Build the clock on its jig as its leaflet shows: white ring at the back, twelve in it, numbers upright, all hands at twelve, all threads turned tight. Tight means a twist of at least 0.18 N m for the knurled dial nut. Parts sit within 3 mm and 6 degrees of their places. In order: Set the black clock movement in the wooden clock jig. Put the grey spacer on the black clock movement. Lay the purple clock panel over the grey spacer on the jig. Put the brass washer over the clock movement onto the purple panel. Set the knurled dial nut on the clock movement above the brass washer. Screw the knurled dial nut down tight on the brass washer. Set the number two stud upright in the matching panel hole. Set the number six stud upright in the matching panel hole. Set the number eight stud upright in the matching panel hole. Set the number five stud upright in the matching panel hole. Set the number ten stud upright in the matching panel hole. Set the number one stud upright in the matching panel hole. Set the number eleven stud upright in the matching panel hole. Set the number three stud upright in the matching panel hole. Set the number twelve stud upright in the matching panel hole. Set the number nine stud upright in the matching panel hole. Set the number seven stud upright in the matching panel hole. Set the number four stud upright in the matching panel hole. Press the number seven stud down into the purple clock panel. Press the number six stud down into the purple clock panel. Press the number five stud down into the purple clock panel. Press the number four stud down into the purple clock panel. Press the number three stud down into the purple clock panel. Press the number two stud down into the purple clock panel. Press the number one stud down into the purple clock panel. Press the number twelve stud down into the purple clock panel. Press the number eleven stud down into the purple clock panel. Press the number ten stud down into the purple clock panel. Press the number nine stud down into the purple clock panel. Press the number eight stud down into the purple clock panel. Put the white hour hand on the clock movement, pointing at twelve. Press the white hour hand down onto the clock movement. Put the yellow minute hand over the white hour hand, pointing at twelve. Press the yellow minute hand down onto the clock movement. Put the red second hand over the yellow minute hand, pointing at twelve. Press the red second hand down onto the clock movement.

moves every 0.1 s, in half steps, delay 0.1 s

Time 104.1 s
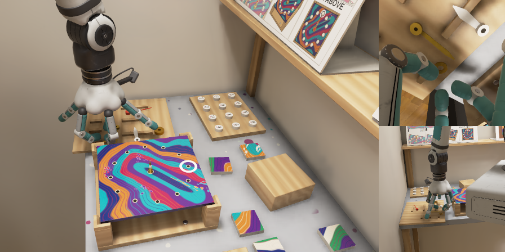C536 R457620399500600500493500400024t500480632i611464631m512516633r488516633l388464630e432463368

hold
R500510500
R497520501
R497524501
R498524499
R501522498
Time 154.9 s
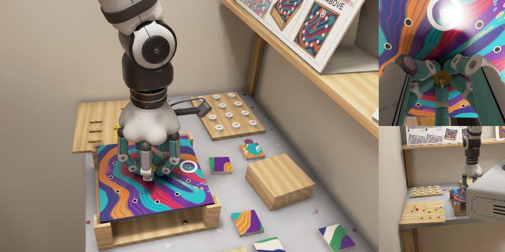C536 R487609363500600500432500426020t500483646i517494646m511515646r490515646l483494646e442457343

R498500499500532500500i489505494
R498500499500510500500t500506497i491505495m493494495r504492495l510501495
Rt500507497i489505495m492493495r505491495l512501495
Rl512501494
Rt500505498i493503497m495495497r503494497l508501497
R498498499t500501499i498501499m499499499r501498499l502500499
Rt500499500i501500500m501500500r500501500l499500500
hold
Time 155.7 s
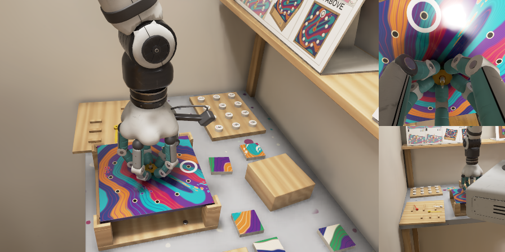C536 R487609363500600500419500442021t500482646i518494646m512516646r489515646l482494646e442457343

R499498497500494500500t500499500i501499500m500501500r499501500l499500500
R499498497500470500500l499500500
R498498499500444500500t500498499i502499499m501502499r499501499l498499499
R500498500500418500500m501501499
R500498500500402500500
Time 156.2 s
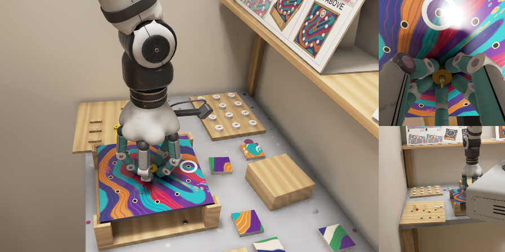C536 R487609363500600500439500421025t500480646i520493646m513517646r488516646l480493646e442457343

R499498497500396500500
R499498497502396501500l499500501
R499498497502396501500t500499501i500500501m500501501r499501501
R500498500500394500500t500498501i501500501r499502501l499500501
R500500500500394500500
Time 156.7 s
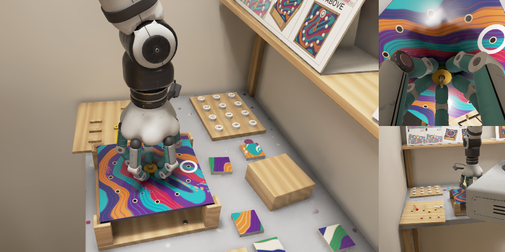C536 R487609363500600500530500405027t500478646i521493646m514518646r487517646l479493646e442457343

R498500499500396500500
R498498499500396500500
R498498499500394500500
R499498497502394501500
R499498497502394501500
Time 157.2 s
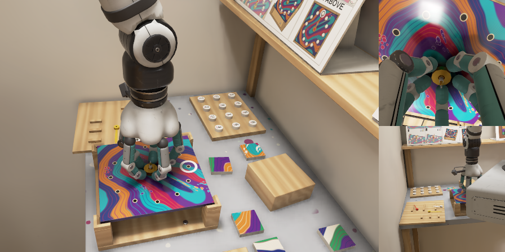C536 R487609363500600500596500472029t500477646i522493646m514518646r487518646l478493647e442457343

R498498499500396500500
R498500499501396498500
R498500499501394498500
R499498497500394500500
R498498499500396500500
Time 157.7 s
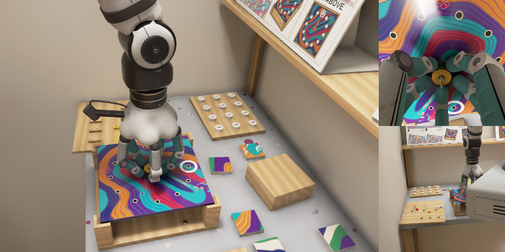C536 R487609363500600500577500564029t500477646i522493646m514518646r487518646l478493647e442457343

R500498500500396500500
R500498500500394500500
R498498499500394500500
R499500497500400500500
R499500497500414500500
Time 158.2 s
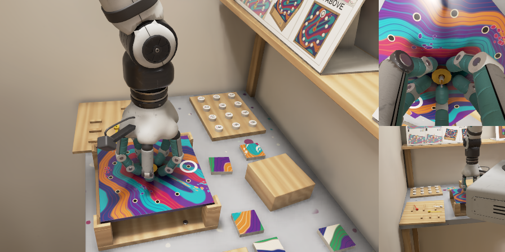C536 R487609363500600500490500599029t500477646i522493646m514518646r487518646l478493647e442457343

R498498499501436498500
R498498499501466498500
hold
hold
Rl501500500
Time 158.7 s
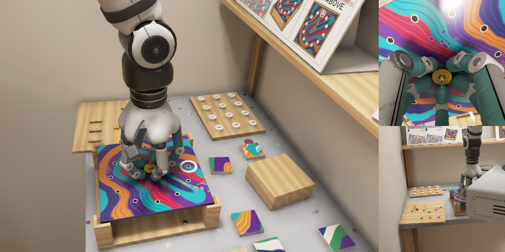C536 R487609363500600500453500588029t500477646i522493646m514518646r487518646l478493647e442457343

Rt500504500i496501500m498497500r502497500l504501500
Rm497497500l505502500
Rt500505500i495501500m497497500r503496500l505502500
Rt500505500i495501500m497496500r503496500l505502500
Rt500499500i499500500m500500499r503496500l500500499
Rt500504497i494502496m496495496r503496497l507502496
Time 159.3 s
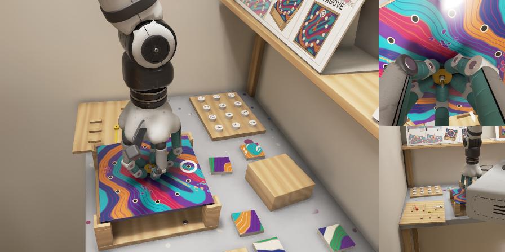C536 R487608363500600500453500588022t500481647i518494648m512516647r489515647l482494648e442457343

Rt500509494i487504492m492489492r507490492l514505492
Rt500515492i481506488m488484489r511485488l520507488
Rm488484489
Ri481506489
R498498499500518500500
R498498499500542500500m489484490
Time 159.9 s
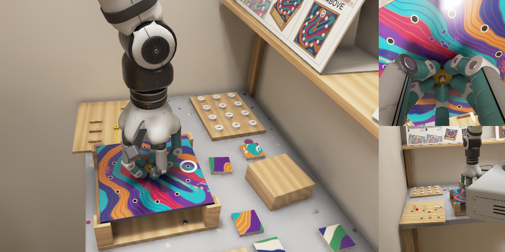C536 R487609363500600500453500588019t500483646i517495646m511515646r490514646l484494646e442457343

R498498499500570500500
R498498499500592500500
R498498499500602500500
R500498500500604500500
R500498500500604500500
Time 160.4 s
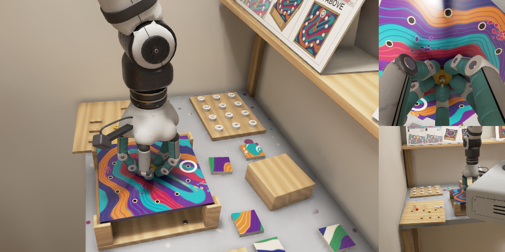C536 R487609363500600500518500598019t500482646i517495646m511515646r491514646l484494646e442457343

R498498499500606500500
R498498499500606500500t500513493m490483489r509485490l518507489
R498498499500606500500
R500498500500606500500
R500498500500606500500
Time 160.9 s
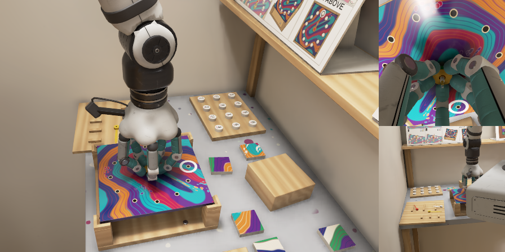C536 R487609363500600500592500540019t500482646i517494646m511515646r491514646l484495646e442457343

R500498500501604498500
R498498499501604498500
R500498500500606500500
R500498500502606501500
R500498500500606500500
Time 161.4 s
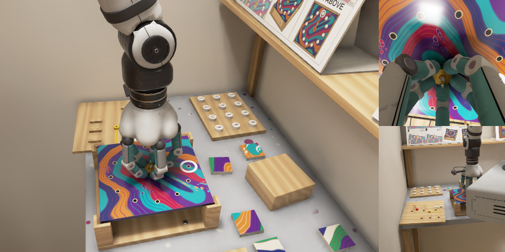C536 R487609363500600500584500446019t500482646i517494646m511515646r491514646l484495646e442457343

R500498500500606500500i482508489m488485489r507483490l519504489
R500498500501606498500
R501498498501606498500i483510489m487486489l519501490
R501498498500606500500
R498498499500606500500i485514489m485489490r503479489l521496489
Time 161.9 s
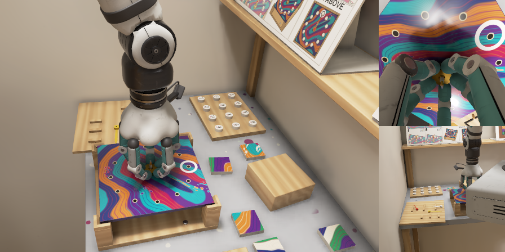C536 R487609363500600500502500400019t500483646i515491646m513512645r494517646l483499646e442457343

R498498499500606500500
R498498499500594500500i487517490m484491491r500478489l522493489
R500498500500578500500i487518489m483491491r499477489l522492489
R500498500500552500500i488520489m483492491r499476489l523490489
Ri488520489m482492490r503478488
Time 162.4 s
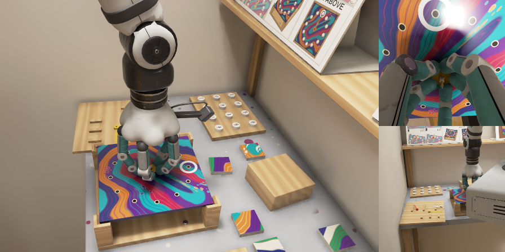C536 R487609363500600500425500434019t500483646i514490645m514511646r491515646l483499646e442457343

Rm481491489r510484489
hold
Rt500510494i486514489m486489490r511487490l521497488
R498500499t500505498i494505496m493495496r505494496l509499496
Rt500499500i500499500m500499500r499500500l500499500
Rm500501500l499499500
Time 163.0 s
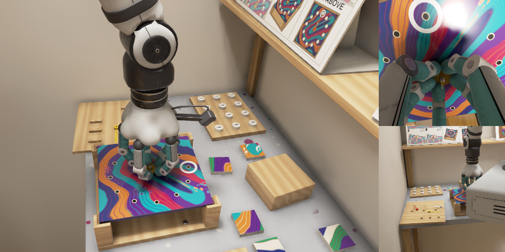C536 R487609363500600500419500441019t500484646i515491646m513513646r486511646l483497647e442457343

Ri501501500r499500500
R498500499500502500500t500500499m499501500l500499500
Rt500498500i502501500m500502500r499501500l499499500
Rt500497500i504501500m501503500r498502500l497498500
Rm501503499r498502499l496497500
